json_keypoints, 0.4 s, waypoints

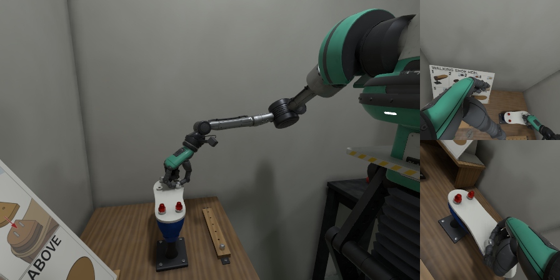R 470 -386 168, -1 0 -100, 95 33 -1, 4, tips 17 33 106, 18 60 108, 6 43 66, -10 40 59, -21 40 54. L 498 30 646, -4 -73 -68, -93 -22 29, 96, tips 15 12 123, 21 -106 124, 4 -106 125, -13 -107 122, -28 -104 102. Base. Camera 514 262 494, -23 -94 -24, -97 23 2
{"right": {"points": [470.9, -385.9, 288.1, 458.5, -389.7, 168.2, 480.7, -382.0, 168.0], "thumb": [17.5, 33.1, 105.8], "index": [18.1, 59.9, 107.9], "middle": [6.5, 43.4, 66.4], "ring": [-9.5, 39.9, 59.4], "little": [-20.9, 40.1, 53.9]}, "left": {"points": [502.4, 118.4, 727.1, 444.1, 17.4, 662.5, 551.9, 43.5, 628.5], "thumb": [15.0, 12.0, 123.1], "index": [21.1, -105.6, 124.2], "middle": [3.9, -106.2, 125.3], "ring": [-12.6, -106.9, 121.5], "little": [-28.1, -104.4, 102.2]}, "base": [0.0, 0.0, 0.000]}

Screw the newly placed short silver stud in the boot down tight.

{"right": {"points": [468.5, -386.7, 287.9, 459.1, -381.5, 167.9, 476.6, -391.2, 167.8], "thumb": [17.7, 39.2, 102.7], "index": [19.4, 51.4, 104.0], "middle": [6.5, 43.4, 64.4], "ring": [-10.0, 41.3, 56.6], "little": [-20.8, 40.3, 52.5]}, "left": {"points": [502.5, 118.1, 727.3, 444.2, 17.2, 662.7, 552.0, 43.3, 628.8]}}
